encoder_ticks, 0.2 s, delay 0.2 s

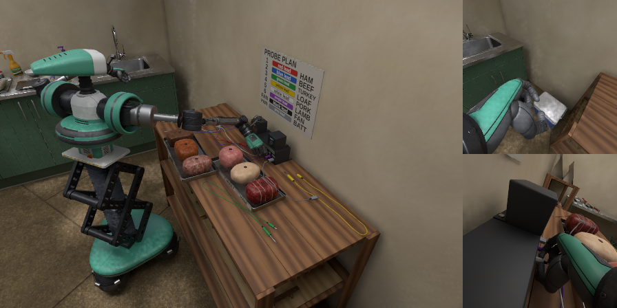R joints 82 73 -101 53 49 -80 133, 374 -784 22, 8 -36 -93, -69 -69 21, 0, tips 14 36 106, 18 57 109, 7 45 62, -10 43 56, -22 41 51. L joints 77 72 -56 116 72 -63 78, 536 212 244, 17 -57 -81, -94 -33 4, 11, tips 17 -28 106, 17 -66 108, 6 -44 74, -10 -40 66, -21 -39 60. Torso joints 264. Base. Camera -841 -1107 905, 75 32 -57, 39 -92 0
2981,2878,897,2649,2608,1136,3561,0,14,36,106,18,57,109,7,45,62,-10,43,56,-22,41,51,2923,2862,1410,3372,2870,1335,2932,11,17,-28,106,17,-66,108,6,-44,74,-10,-40,66,-21,-39,60,264,0,0,2048

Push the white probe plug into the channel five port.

2979,2883,900,2652,2608,1140,3560,0,22,59,90,24,34,90,7,45,63,-10,44,55,-22,41,51,2923,2859,1409,3371,2868,1333,2933,11,16,-28,106,17,-66,108,6,-43,74,-10,-40,66,-21,-39,59,264,0,0,2049
